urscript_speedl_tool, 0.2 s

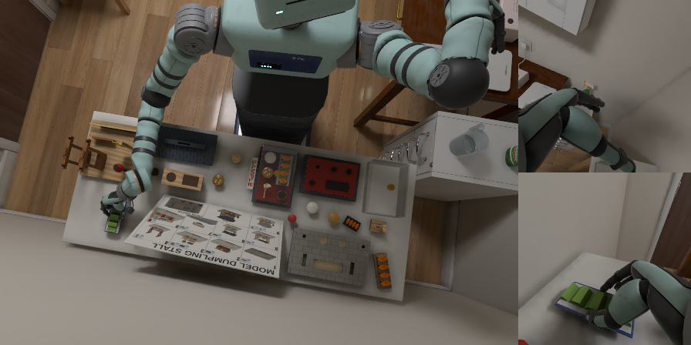R -484 1152 18, -14 77 -63, -98 0 21, 21, tips 13 16 104, 13 63 106, 5 37 53. L 485 690 369, 0 38 -92, -91 -38 -15, 81, tips 13 10 103, 18 -89 104, 3 -90 105. Base. Camera 1184, 0 99 14, 100 0 0

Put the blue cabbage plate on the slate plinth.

speedl(in_tool([0.076, -0.015, -0.125, 0.12, 0.00, -0.14]), a=5) # right
rq_move(236) # right
set_thumb([0.000, 0.000, 0.000]) # right
set_index([0.000, 0.000, 0.000]) # right
set_middle([0.000, 0.000, 0.000]) # right
speedl(in_tool([0.000, 0.000, 0.000, 0.00, 0.00, 0.00]), a=5) # left
rq_move(0) # left
set_thumb([0.000, 0.000, 0.000]) # left
set_index([0.000, 0.000, 0.000]) # left
set_middle([0.000, 0.000, 0.000]) # left
set_base([0.000, 0.000, 0.00])
